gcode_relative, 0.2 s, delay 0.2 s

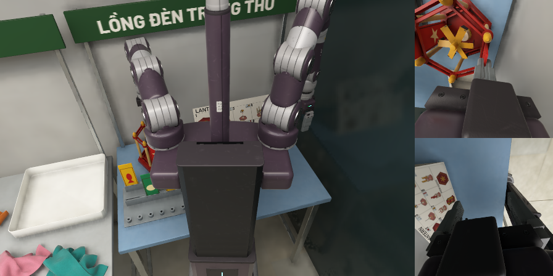R 260 -310 379, 0 0 -100, -93 -38 0, 94. L 497 373 222, -1 0 -100, 97 26 -1, 3. Base. Camera -637 -10 1140, 72 6 -69, 4 -100 -5

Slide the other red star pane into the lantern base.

T2 G91 G1 X0.3 Y0.0 Z-1.3 A0.0 B0.0 C0.0 S0.0
